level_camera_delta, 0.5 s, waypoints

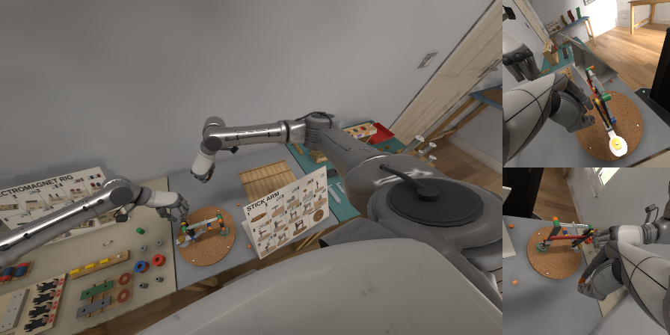R -183 593 405, -8 96 25, -52 17 -84, 3, tips 16 36 134, 17 62 136, 7 48 68, -11 47 60. L -285 642 246, 8 98 -20, -94 0 -35, 11, tips 16 -37 134, 25 -64 136, 7 -64 135, -11 -65 131. Base. Head -24 52. Camera 855, 0 79 61, 100 0 0

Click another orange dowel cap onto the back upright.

R515471435523530516497t501509498i501492497m500499501r500500500 L500500500500500500501t500500500i500500500m500500500r500500500 B500500500
